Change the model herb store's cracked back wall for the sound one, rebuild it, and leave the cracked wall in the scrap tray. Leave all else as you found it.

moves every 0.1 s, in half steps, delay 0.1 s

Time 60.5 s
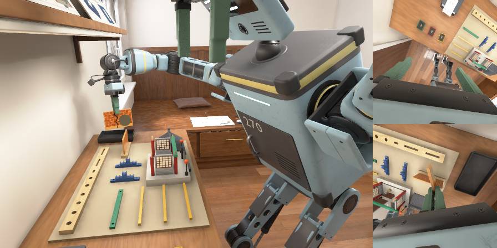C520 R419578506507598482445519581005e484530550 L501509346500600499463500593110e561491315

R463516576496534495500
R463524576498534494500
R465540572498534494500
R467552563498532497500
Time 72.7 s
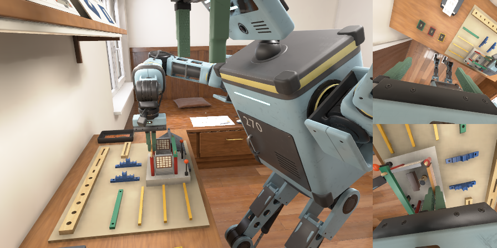C520 R464597450500600505401500489005e467527523 L501509346500600499463500593110e562491315

R500504500496500501500
R500508503493500500500
hold
hold
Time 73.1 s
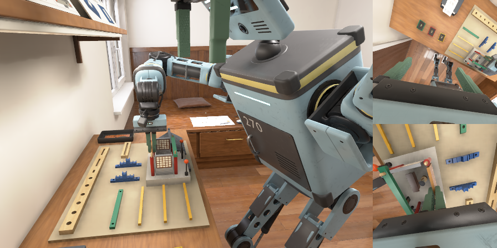C520 R464598450499600502401500489005e468528524 L501509346500600499463500593110e562491315

hold
R500504500499500498500
R501508502
R500508503
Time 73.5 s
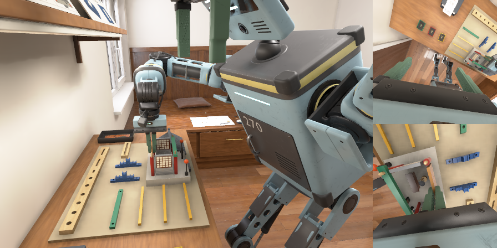C520 R464598450500600501401500489005e468529525 L501509346500600499463500593110e562491315

R500506500498500501500
hold
hold
hold
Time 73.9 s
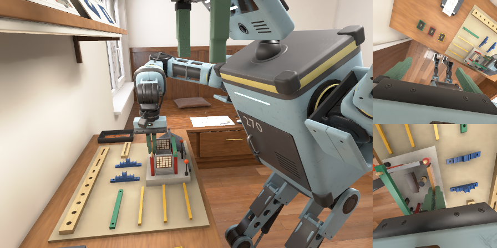C520 R464599450500600500401500489005e468529525 L502509346500600499463500593110e562491315

R500502500500500500516
hold
hold
hold
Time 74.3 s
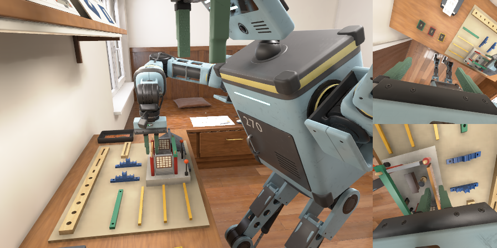C520 R464600450500600501401500489021e468530525 L501509346500600499463500593110e562491315

hold
hold
hold
hold
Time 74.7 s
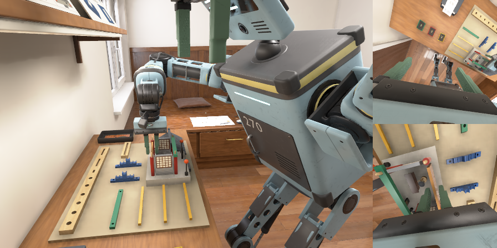C520 R464600450500600500401500489021e468530525 L501509346500600499463500593110e562491315

hold
R500482500
R496460495500500500508e503478498
R492446476e498466481
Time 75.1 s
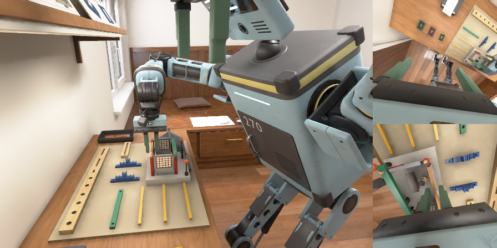C520 R464597450500600500401500489021e468529525 L501509346500600499463500593110e562491315

R484446452
R472466428
R466490410
R464512404
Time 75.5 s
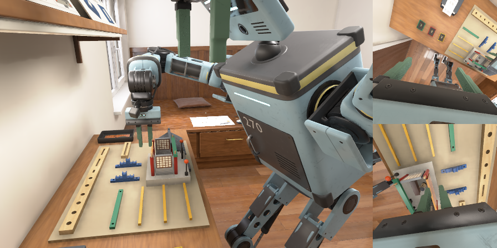C520 R459588438500600500401500489023e466523516 L502509346500600499463500593110e561491315

R465522406
R467532407e487516404
R466540410e493518405
R466548413
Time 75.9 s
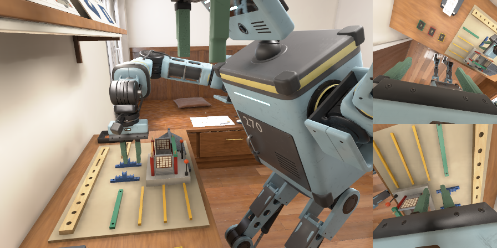C520 R453592420500600501401500489029e462525495 L501509346500600499463501593110e561491315

R468554416
R470560425
R476566435
R482562456
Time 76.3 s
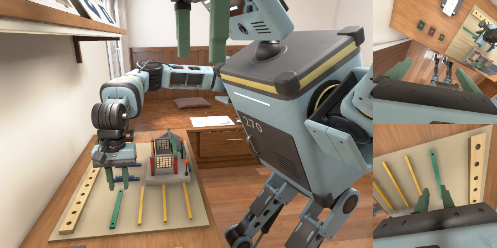C520 R446605400501600501401501489029e463533474 L501509346500600499463500593110e561491315

R489550479
R495532494498500501500
R499516498
R498508501
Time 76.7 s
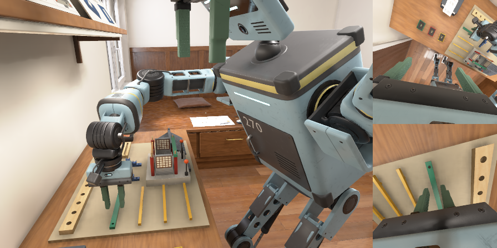C520 R444614395500600500401500489029e465541466 L501509346500600499463500593110e561491315

R498506501
hold
hold
hold
R500508500
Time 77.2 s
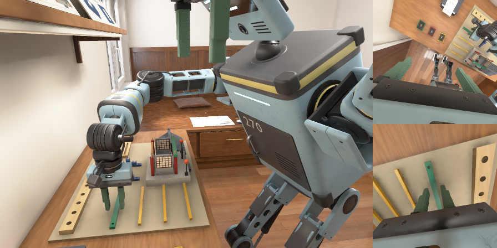C520 R444615395500600500401500489029e465542467 L501509346500600499463500593110e561491315

R500516500500500500493
R500518500
R500514500
R500510500
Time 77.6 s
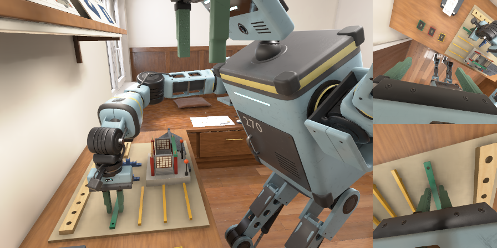C520 R443617395500600500401500489022e465543466 L501509346500600499463500593110e561491315

hold
hold
R500500500500498500478
hold
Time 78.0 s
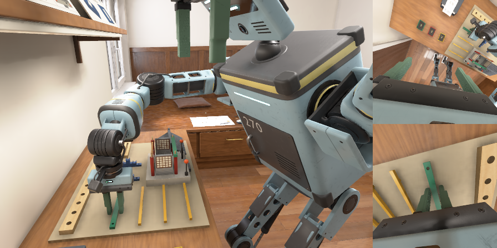C520 R443619395500600500401500489019e465544466 L501509346500600499463500593110e561491315

R500500500500500500500
hold
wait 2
R502476506
R507452515
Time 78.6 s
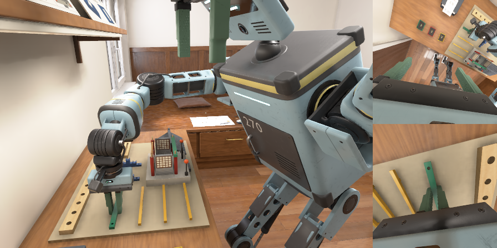C520 R443619395500600500401500489013e465544466 L501509346500600499463500593110e561491315

R515434536
R525430559
R529432574
R533440583e495450589
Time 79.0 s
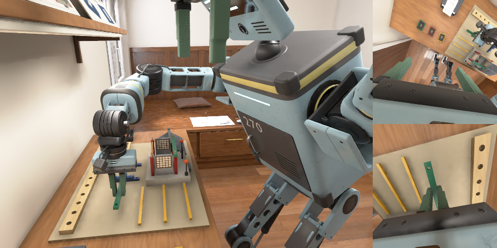C520 R446608401499600500401499489013e462535476 L501509346500600499463500593110e561491315

R534448587
R535452589
R538460592
R538462592
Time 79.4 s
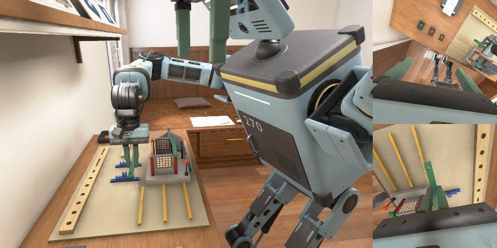C520 R454594421499600500401499489013e462526497 L501509346500600499463500593110e562491315

R538470592
R537478588502502499500
R527494568e523494566
R517508542
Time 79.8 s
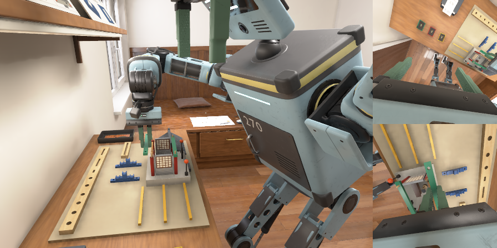C520 R461587439499600499401499489013e466523517 L501509346500600499463500593110e562491315

R507512520
R502510506
R501508502
R500506500
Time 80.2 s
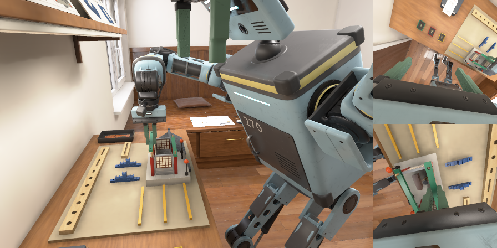C520 R464589447500600500401500490013e468524523 L501509346500600499463500593110e562491315

hold
hold
hold
R500502500
R500506500
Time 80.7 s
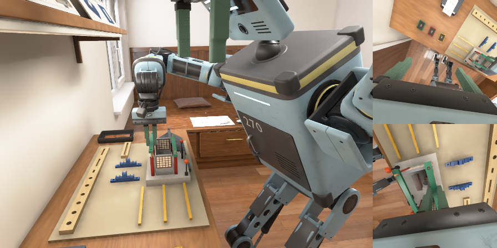C520 R464590447500600500401500489013e468524523 L501509346500600499463500593110e561491315

R500510500
R500512500
R500514500
R500514500
